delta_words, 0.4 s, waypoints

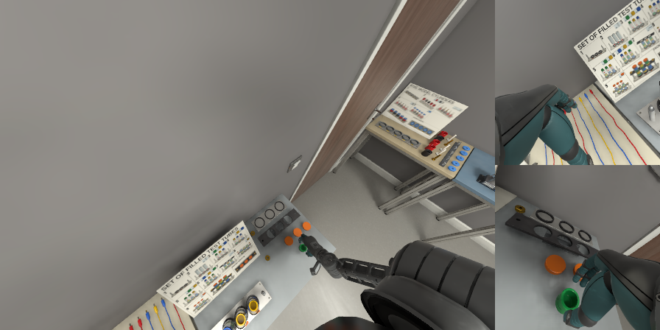R 315 1008 132, 0 100 -1, -30 1 96, 50, tips 15 15 125, 24 79 126, 6 79 125, -10 40 66. L -247 814 -354, 0 100 0, 59 0 -81, 96, tips 15 12 123, 21 -106 124, 4 -106 125, -13 -107 122. Base. Camera 1057, 0 83 56, 100 0 0

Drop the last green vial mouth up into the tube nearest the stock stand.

R down 27 close 10t500505500i500493500m500494500r500500499 L right 0m500500500 B500500500
